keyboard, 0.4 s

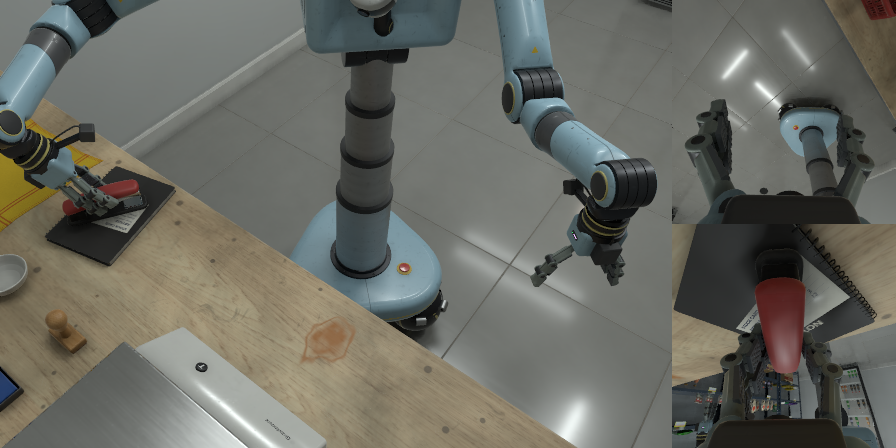R -432 802 748, 45 88 17, -34 -1 94, 34. L 401 804 565, 0 100 0, -99 0 -12, 104. Camera 854, 0 76 65, 100 0 0

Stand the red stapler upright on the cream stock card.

R> r1 w1 z27
